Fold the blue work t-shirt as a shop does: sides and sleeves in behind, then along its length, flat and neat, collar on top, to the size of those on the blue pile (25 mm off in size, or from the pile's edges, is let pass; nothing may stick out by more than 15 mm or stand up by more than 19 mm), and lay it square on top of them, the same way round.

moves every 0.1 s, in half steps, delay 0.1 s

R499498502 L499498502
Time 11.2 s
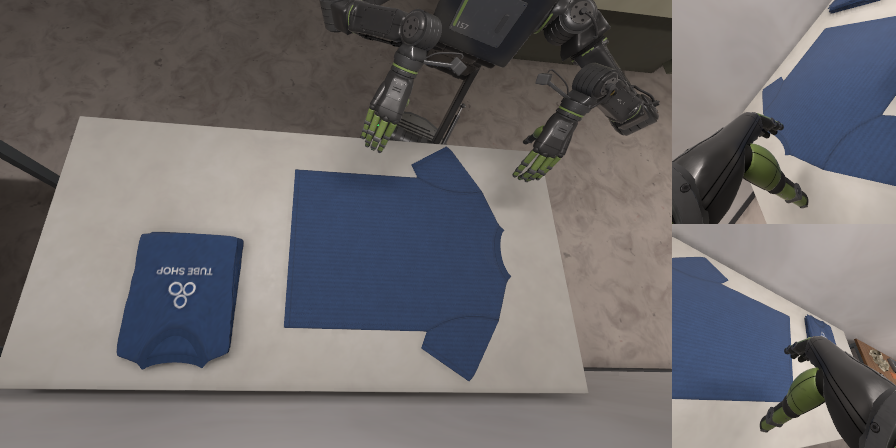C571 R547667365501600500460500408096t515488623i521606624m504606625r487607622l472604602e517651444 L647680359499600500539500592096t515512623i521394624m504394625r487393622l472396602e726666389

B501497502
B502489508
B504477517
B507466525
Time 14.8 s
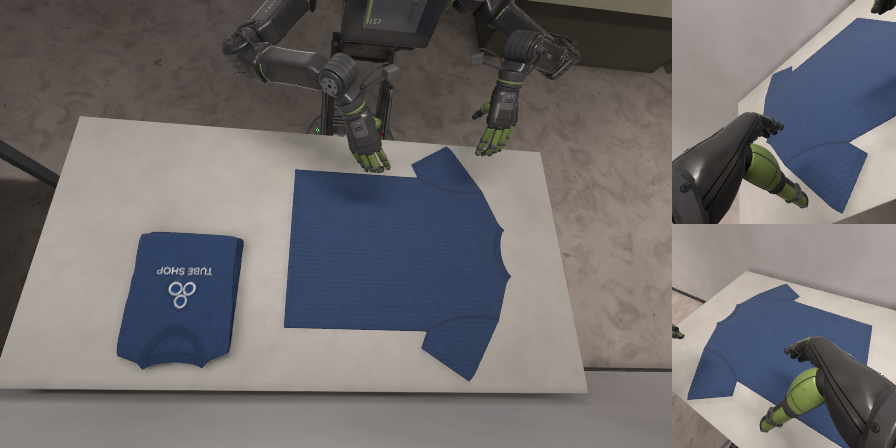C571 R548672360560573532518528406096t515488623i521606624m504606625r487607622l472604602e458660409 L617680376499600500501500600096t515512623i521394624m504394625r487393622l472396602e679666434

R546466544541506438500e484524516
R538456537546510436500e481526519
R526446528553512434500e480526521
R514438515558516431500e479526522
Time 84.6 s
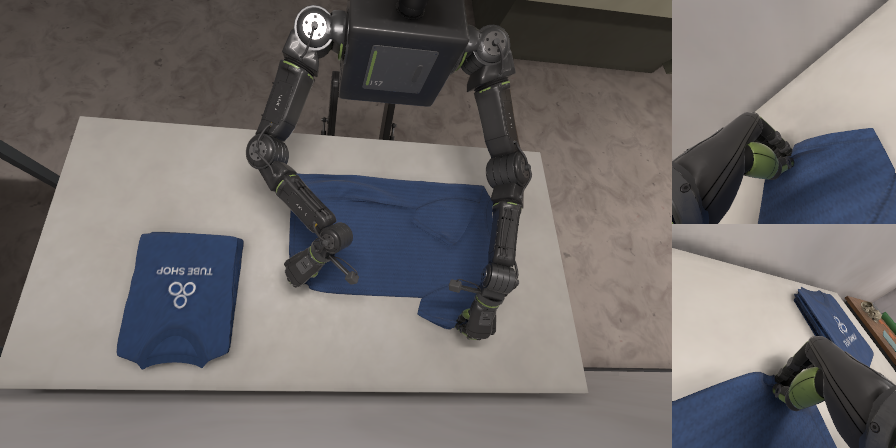C571 R496732279498600499418497443000t515532624i520547624m504546624r487547621l472549610e472688356 L613729247500600496503504600000t514462625i521450626m504451626r488453622l472452609e635679348

R500482506497496503500t502518494 L499470510496500501500
R500482506497494501500 L500466513496500501500
R501480504497490503500 L499464515494500500500
R500480506496486505500 L498460516492500499500
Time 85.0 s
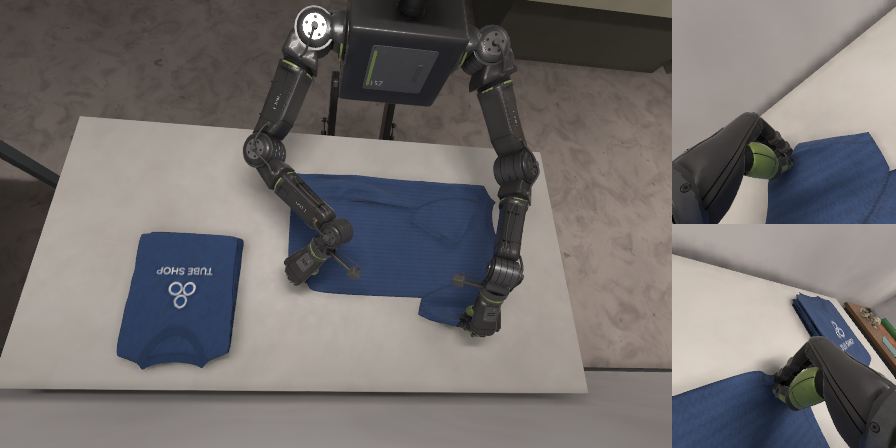C571 R496729280495600496421494439000t515533624i520547624m504546624r487547621l472549610e470687357 L613722249500600492503508600000t514462625i521450626m504451626r488453622l472452609e641679350

R500478511494484506500 L500454523491500501500
R500478513494482506500 L500450530489500500500
R499478515494482506500e471490509 L500448536489500500500
R498478516492482506500 L501448540489500500500
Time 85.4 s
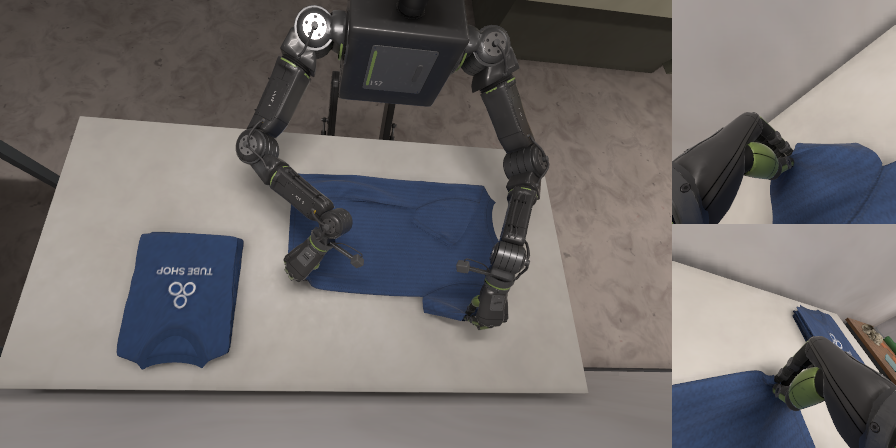C571 R496724282491599491430487429000t515533624i520547624m504545624r487547621l472549610e464686359 L613712255500599484503516599000t514462625i521450626m503451626r488453622l472452609e650679355

R498478516492480506500 L502448543489500500500
R500480519494480506500 L501450545489500500500e539490527
R500482519494480506500 L500456547487500500500
R498484518492480506500 L500460547487500500500
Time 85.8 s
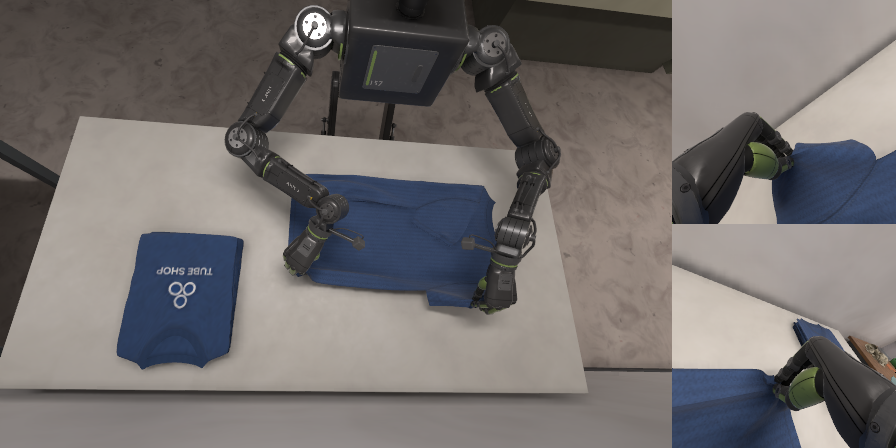C571 R496719286488598483444479420000t515533624i520547624m504545624r487547621l472549610e458684363 L613701266500596473502527596000t514462625i521450626m503451626r488453622l472452609e659678361

R498486518492480506500 L499466544487500500500
R498486518490478505500 L499468544487500500500
R498488518490478505500 L500470547487500502500
R497488520490480503500 L500472547485500501500
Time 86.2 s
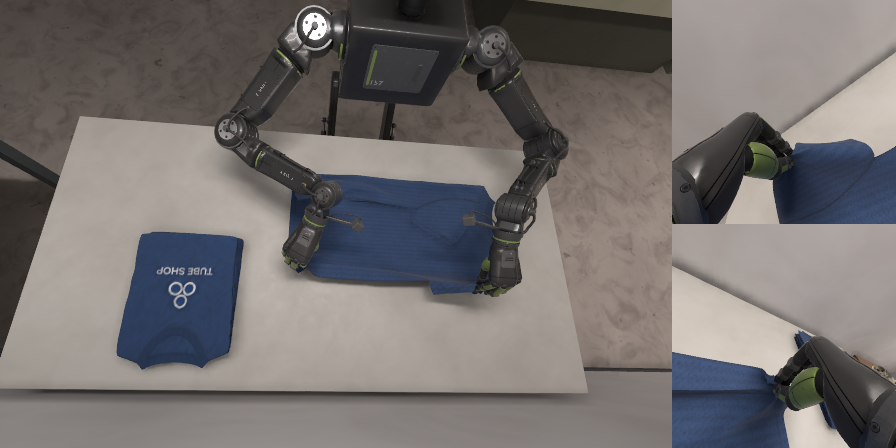C571 R496717289488596475457472414000t515533624i520547624m504545624r487547621l472549610e451684368 L613695274499594465502535594000t514462625i521450626m503451626r488453622l472452609e666678368

R499488521490480503500 L500476547487500500500
R499490521490480503500 L500478547487500500500
R498492518490480503500 L501480545487500500500
R498494516491482501500 L500484542489500500500
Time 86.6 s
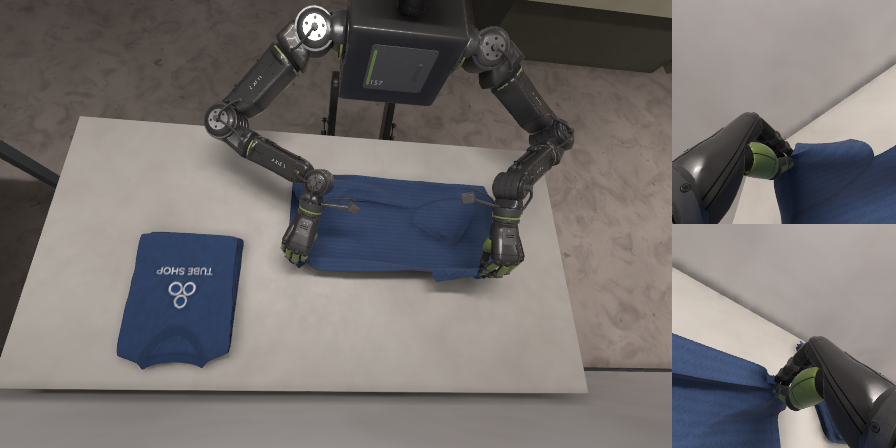C571 R496715292490594466471465411000t515533624i520547624m504545624r487547621l472549610e444682375 L614691283499589455502545589000t514462625i521450626m503451626r488453622l472452609e672678376

R498494516491484501500 L499486540489500500500
R498494516493486502500 L499488538490500499500e519490524
R497494514495488502500 L501490534492500499500
R500496513495488502500 L500492530494502500500
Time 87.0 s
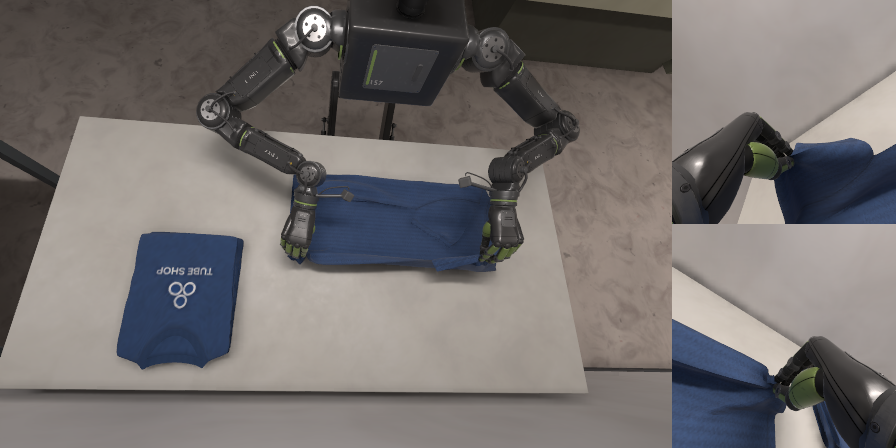C571 R495714295492592460482460410000t515533624i520547624m504545624r487547621l472549610e440681380 L614688291499586449502551586000t514462625i521450626m503451626r488453622l472452609e676677382

R501496509 L500496519496502501500
R499498504
hold
hold
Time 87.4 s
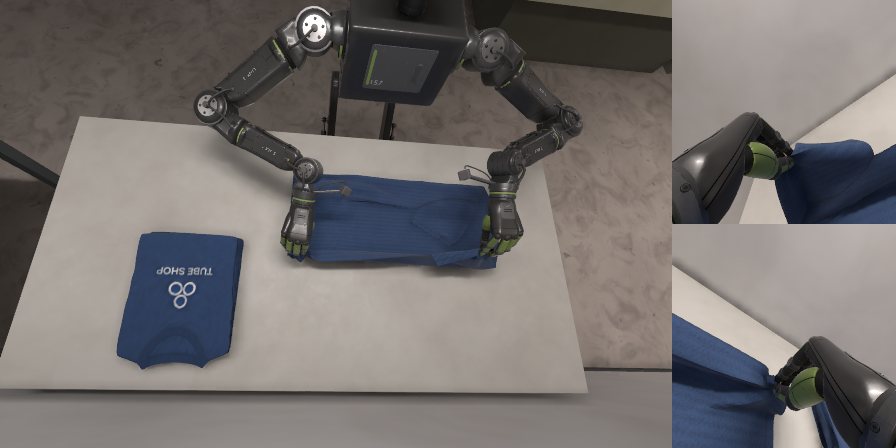C571 R496714296493591459485458410000t515533624i520547624m504545624r487547621l472549610e439681381 L614688293498585447502553585000t514462625i521450626m503451626r488453622l472452609e677676384

hold
hold
R499496504
hold
hold
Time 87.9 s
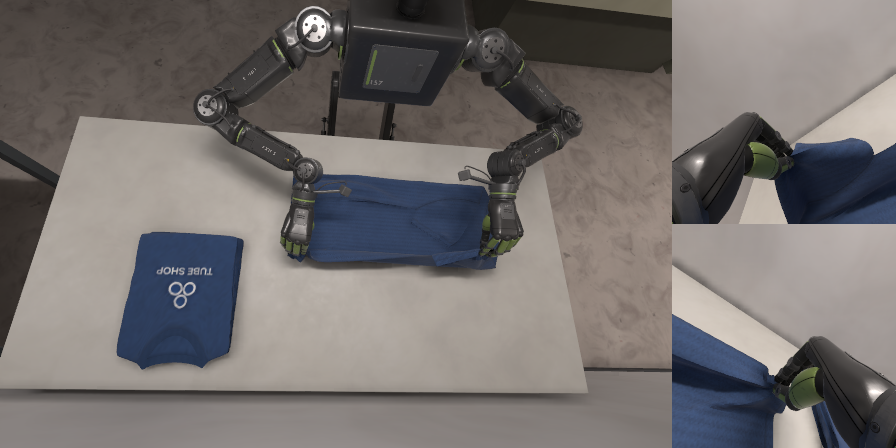C571 R495714296493591459485458410000t515533624i520547624m504545624r487547621l472549610e439680381 L614688293498585447502553585000t514462625i521450626m503451626r488453622l472452609e677676384

hold
R498498499
R499498497 L500498500 B499500500
R499496496 L499498496 B497500500
R500496494 L498496493 B495500500
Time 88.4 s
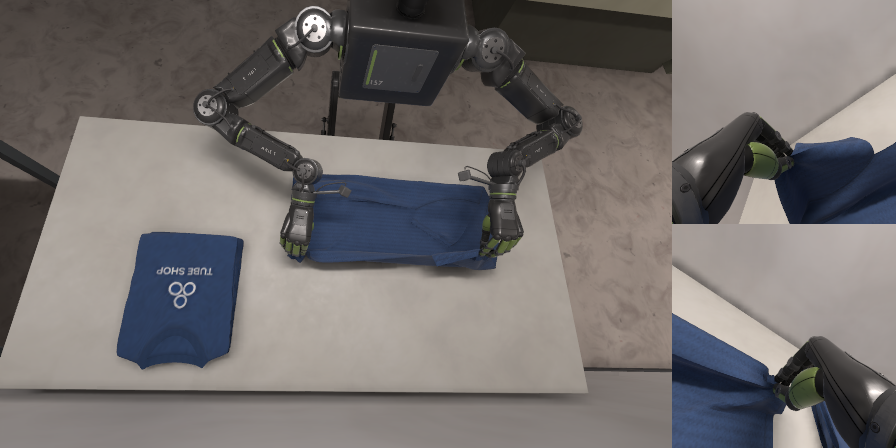C571 R495714296493591459485459410000t515533624i520547624m504545624r487547621l472549610e439680381 L614688293498585447502553585000t514462625i521450626m503451626r488453622l472452609e677676384

R500496489 L499496491 B493500500
R499498485e504494489 L501498485 B491500500
R498498480 L500498481 B489500500
R499498478 L499498478 B488500500
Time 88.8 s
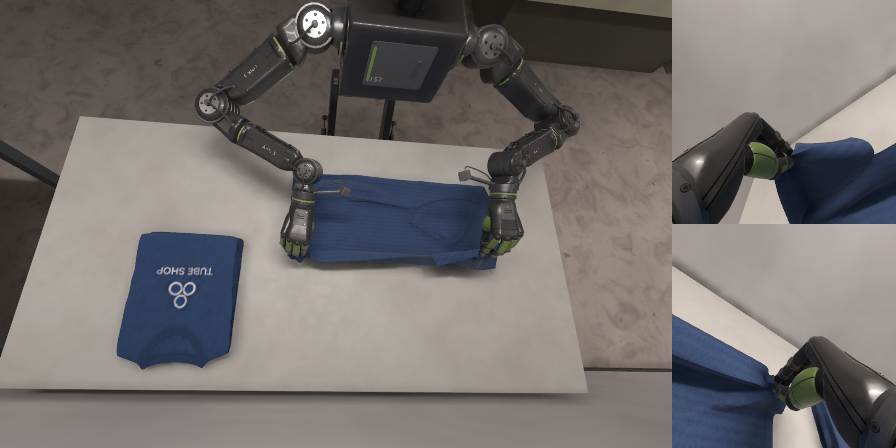C571 R495714296493591459485459410000t515533624i520547624m504545624r487547621l472549610e440680383 L614688293498585447502553585000t514462625i521450626m503451626r488453622l472452609e676677385

R500498477 L500498477 B487500501
R500498475 L501498473 B486499501
R499498472 L499498472 B485499500
R497498471 L497498471 B484500500
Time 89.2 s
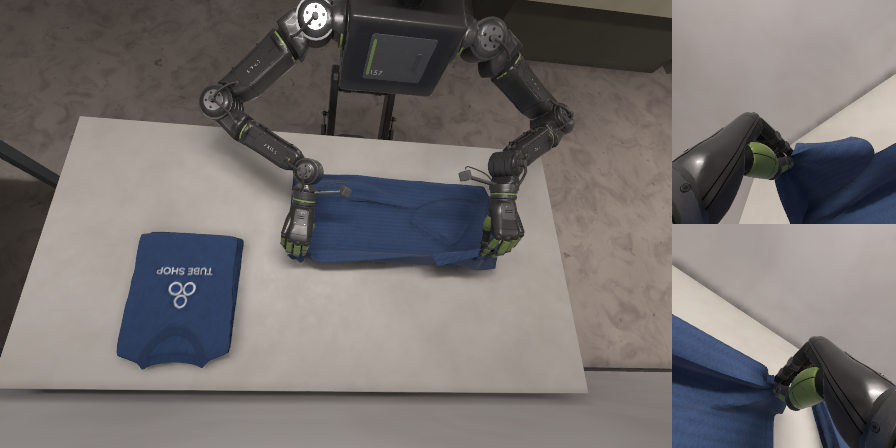C571 R495714296493591459485459410000t515533624i520547624m504545624r487547621l472549610e442680386 L614688293498585447502553585000t514462625i521450626m503451626r488453622l472452609e673678388

R499496472497500501500 L497496471 B484500500
R502496471 L501496473 B485500500
R499498472 L501498473 B485500500
R497498471 L499500472 B485500501
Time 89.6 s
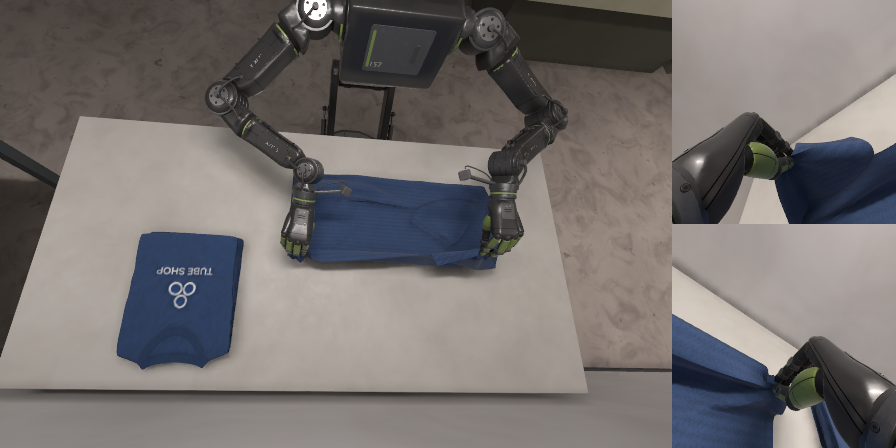C571 R495714296493591458485458411000t515533624i520547624m504545624r487547621l472549610e445681390 L614688293499585447502553585000t514462625i521450626m503451626r488453622l472452609e670679391

R500496475 L498498476 B486500500
R499496478 L499496478 B488500500
R498498480 L500498481 B489500500
R500498483 L500498483 B491500501
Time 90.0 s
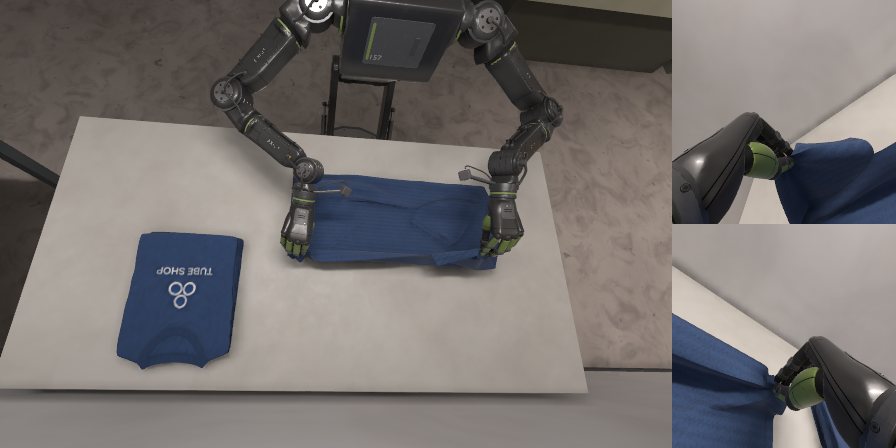C571 R495714296493591458485458411000t515533624i520547624m504545624r487547621l472549610e448681392 L614688294499585447502553585000t514462625i521450626m503451626r488453622l472452609e668680394

R500498487 L500498487 B492500500
R499498491 L501496490 B494499500
R499498496 L499496496 B496499500
Re499492496
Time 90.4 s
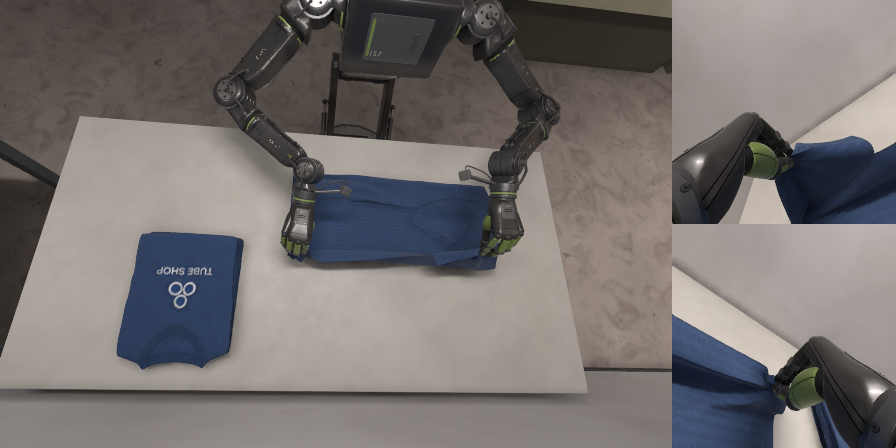C571 R495714296493591458485458411000t515533624i520547624m504545624r487547621l472549610e449681394 L614688294499585447502553585000t514462625i521450626m503451626r488453622l472452609e667680395

hold
L500500500
L499498502
hold
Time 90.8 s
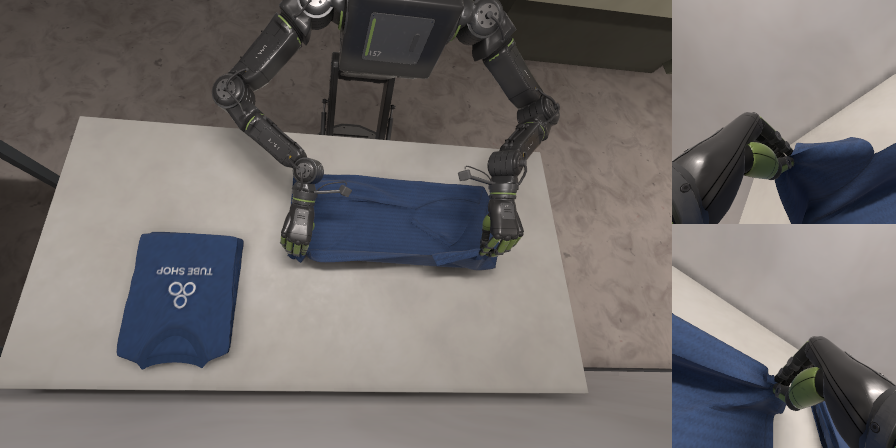C571 R495714296493591458485458411000t515533624i520547624m504545624r487547621l472549610e449680394 L614688293499585447502553585000t514462625i521450626m503451626r488453622l472452609e666680395

hold
hold
hold
R499498508496494501500 L499500515496502501500
R499498515494490500500 L501504528494504500500
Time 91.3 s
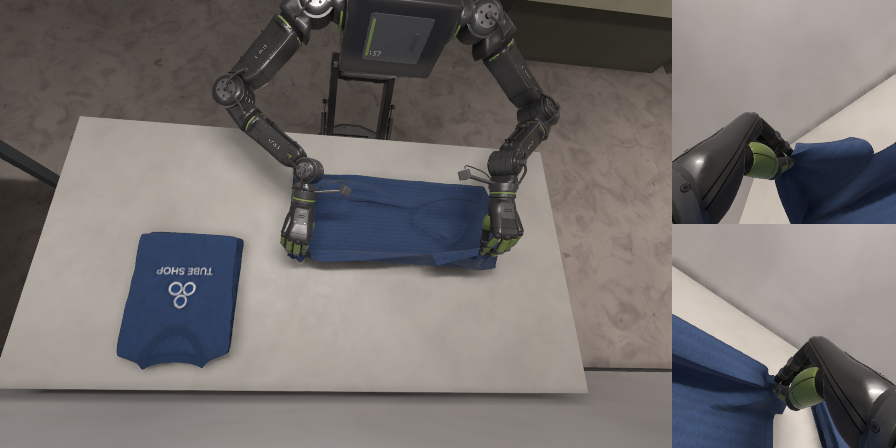C571 R495714296493590458486457411000t515533624i520547624m504545624r487547621l472549610e448680394 L614688294499584446502554584000t514462625i521450626m503451626r488453622l472452609e667680396

R498498518492486499500 L502506537491506501500
R499500521490484499500 L503508539489508500500
R498502523489482500500 L502514543487508500500
R496502522487480500500 L501516545487508502500
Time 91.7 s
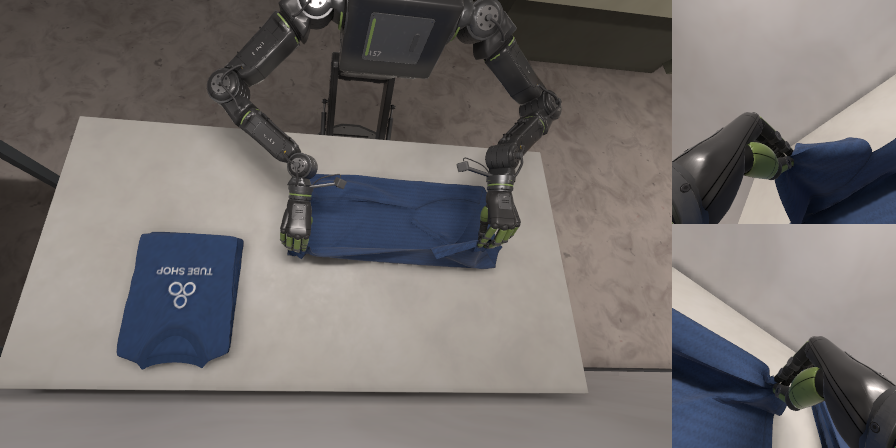C571 R495714300498587451496451413000t515533624i520547624m504545624r487547621l472549610e443680400 L614690301495580441506560580000t514462625i521450626m503451626r488453622l472452609e672682405

R498504523485480499500 L500520547487510502500
R498504523485478499500 L500520547485510501500
R498504525488478498500 L501524545485508501500
R496506524488480498500 L502526543487508502500
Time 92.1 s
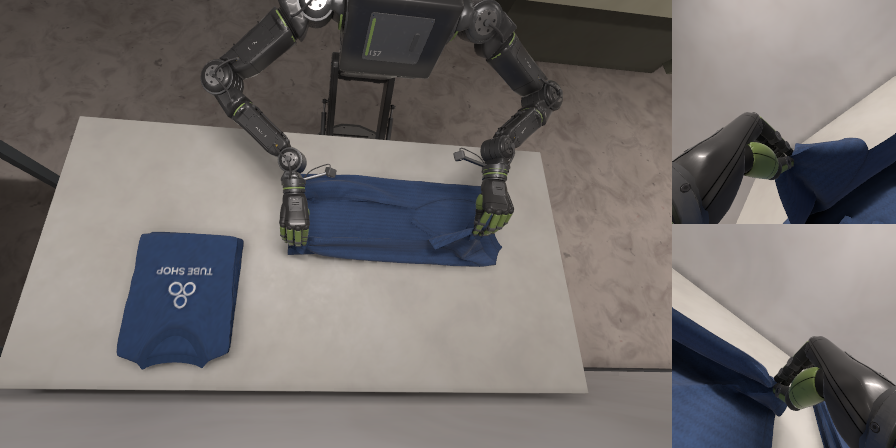C571 R495715304507582443509443419000t515533624i520547624m504545624r487547621l472549610e438681408 L614695311490573433510568572000t514462625i521450626m503451626r488453622l472452609e677685417

R496508522486480497500 L502528543489508502500e512508549
R497508520487482495500 L502532541489508502500e509510548
R497510520489482496500 L499532538489508502500
R498512518491484497500 L501534534489508502500
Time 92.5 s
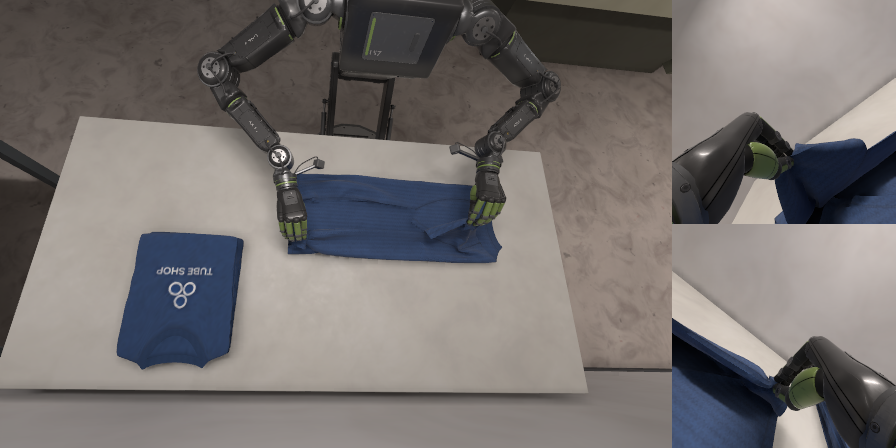C571 R495717308518576437519435427000t515533624i520547624m504545624r487547621l472549610e436684416 L614701320485567427513575565000t514462625i521450626m503451626r488453622l472452609e679688428

R498510516491486497500 L500532530489506500500
R498510516491486497500 L501532528491506501500
R497510514491488497500 L500528523493504502500
R496508511492490497500 L502524520493504502500
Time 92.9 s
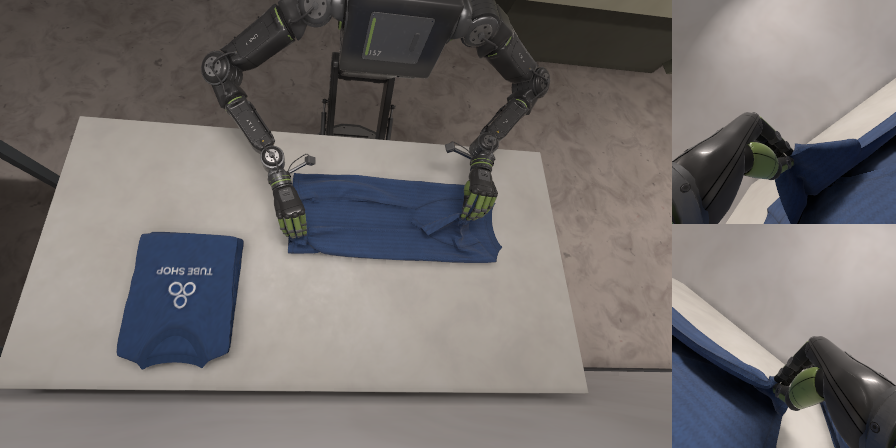C571 R495719312526571435526430434000t515533624i520547624m504545624r487547621l472549610e437692423 L614708326480561423515579559000t514462625i521450626m503451626r488453622l472452609e676695438

R497504508 L500514511
hold
hold
hold
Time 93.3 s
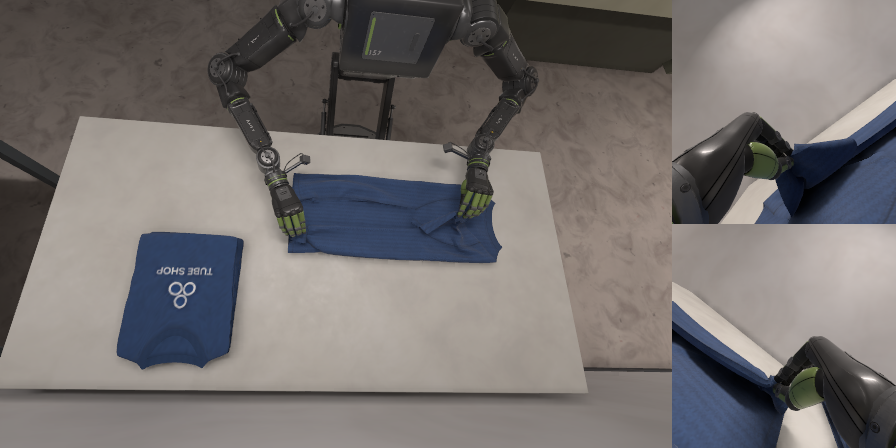C571 R495720313529569434528428436000t515533624i520547624m504545624r487547621l472549610e438694424 L614711328479559422515581557000t514462625i521450626m503451626r488453622l472452609e674698441

hold
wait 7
L501498503
R499502504 L501504509503500499500
R500506506502500501500 L499512515
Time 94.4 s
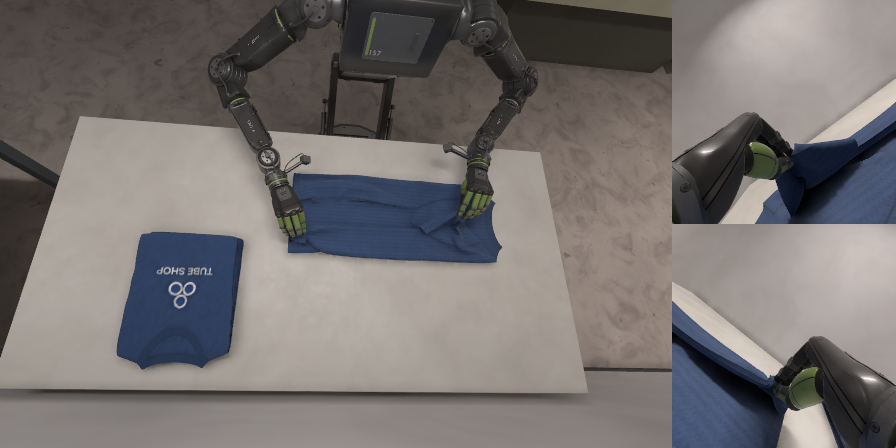C571 R495720313529569434528428436000t515533624i520547624m504545624r487547621l472549610e438694425 L615711328479559422515581557000t514462625i521450626m503451626r488453622l472452609e674698441

R501508509504500501500 L500518517504500499500
R500506511503500503500 L502520520505500498500
R498508512503500503500 L501522522505500498500
R498510512504500501500 L500524523507500498500e507492511
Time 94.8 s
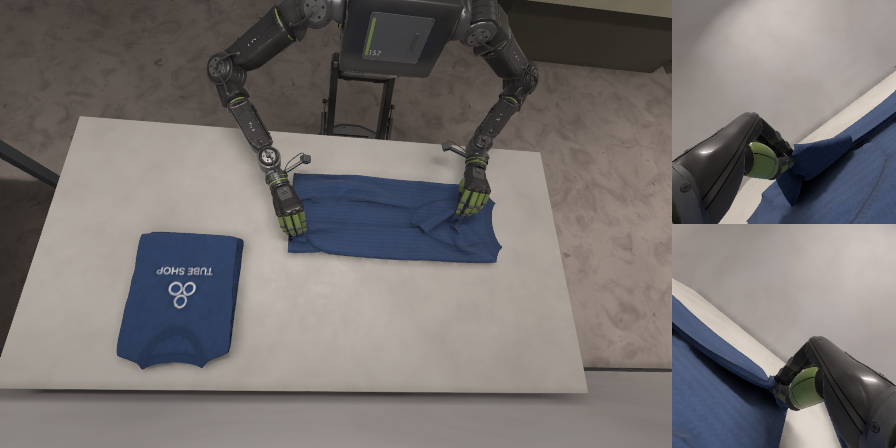C571 R495722314528571436529430435000t515533624i520547624m504545624r487547621l472549610e437693425 L615716332479562424517579560000t514462625i521450626m503451626r488453622l472452609e674698444

R500510511504500501500 L498522523507500498500e507490509
R500508511504500501500 L499522521507500498500e504494512
R499506508504500501500 L500520519e500496511
R499506508504500501500 L501514515504500499500e501498509
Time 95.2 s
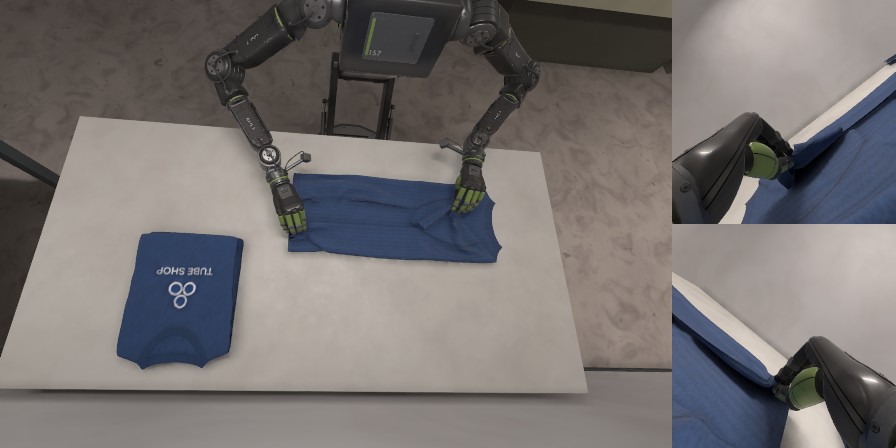C571 R495725317527573438529432433000t515533624i520547624m504545624r487547621l472549610e436692426 L615721336480566427517575564000t514462625i521450626m503451626r488453622l472452609e675696447

R499502504 L501506509e501498504
hold
hold
L500500500
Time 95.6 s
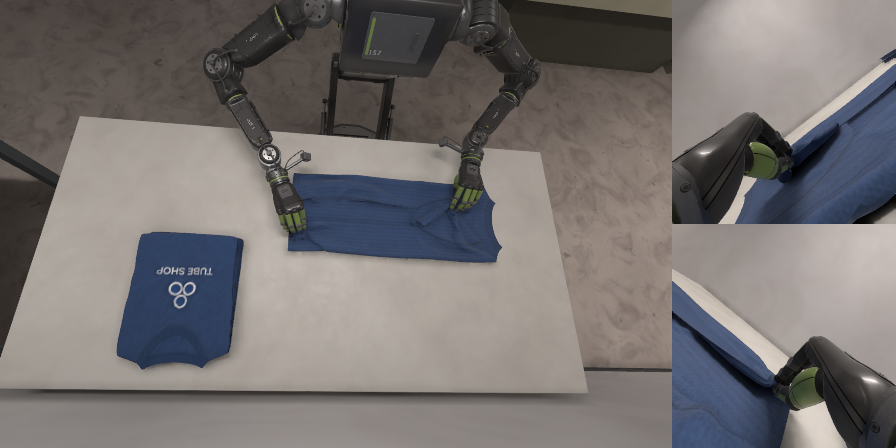C571 R495726317527574439530433432000t515533624i520547624m504545624r487547621l472549610e436691426 L615723338480567428518574565000t514462625i521450626m503451626r488453622l472452609e675696447

hold
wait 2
R501498503502500501500t502515495i500493497m500500499r500502501l500502500 L499496502503498499500t503483494i499509497m501504498r499497500l499497501
R501496503504500501500t501500499i502510502m499516503r499513503l496513503 L499496502504498499500t501502500i501490502m500486502r498483503l496485503
R499496502505500504500t500479502i502533504m499534504r498530503l498533502 L499496502507498498500t501530502i501464503m500465503r497459503l497462500
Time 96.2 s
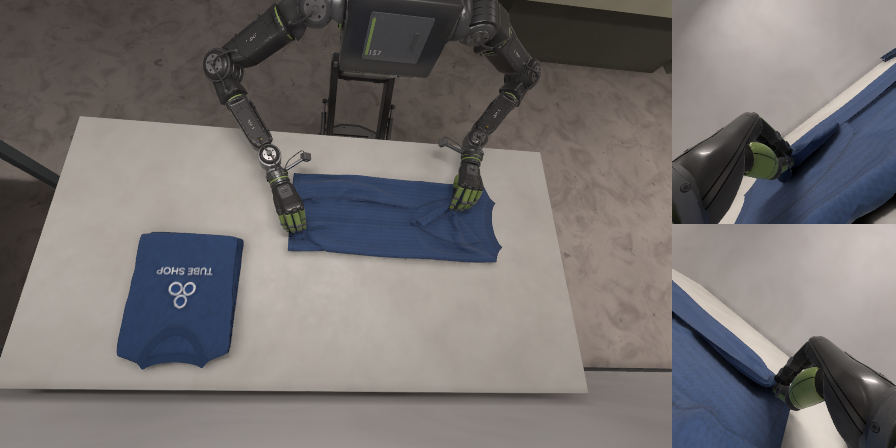C571 R495726318527575439530434431000t515533624i520547624m504546624r487549622l472551610e435689425 L615723338481568429517573566000t514462625i521450626m504450626r487451622l471450610e676695446

R499496502507500505500t500469500i501544501m500543501r499536500l500536499 L500496500507498498500t501543500i500454500m500455500r500458500l500458496
R499494502508500503500t500473500m501529498r501530497l502524497 L499496502509496499500t500538499m501468498l502471495
R501494503508500503500t500486499m501515498l502511497 L499494502510496497500i499483496r503489498l502487496
R501494503507500505500r501508498l502507497 L501494503510496497500i500494498m500493498r502491498l503493497
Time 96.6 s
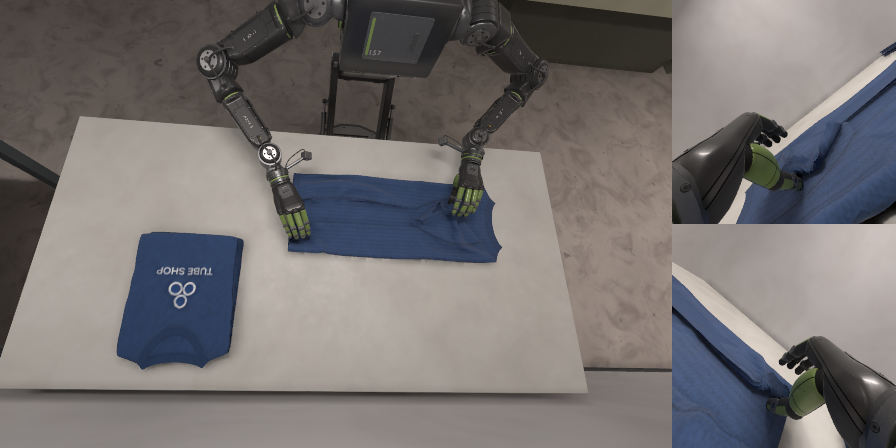C571 R495725318525579443531438428069t515505625i521588626m504589626r487588622l470588610e433683421 L615722338484572433517569571082t515502626i521404627m504406627r486407623l470406608e679690442

R499494502509500505500m500502500 L501494503511496498500t500503499
R499492502509502503500i500501500 L499492502511496498500t500502499
R500492500509502503500 L498492499511496498500t500501499
R500492500513500505500 L498492499516494497500
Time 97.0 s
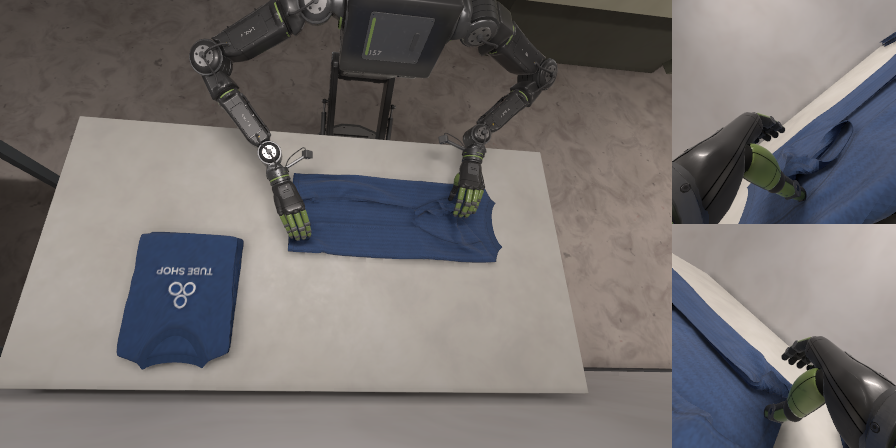C571 R495725318522583448532444424075t515502625i521592626m504592626r487593621l473590609e431676417 L615722338487578439516562577090t515506624i521401625m504401625r488400622l472401605e681686437

R500490500514500507500 L498490499518492498500
R498488499516502508500 L498488499520488498500
R500486500518502509500e501442468 L498486499522486497500
R500484500520502509500 L496484499524486498500t500499500
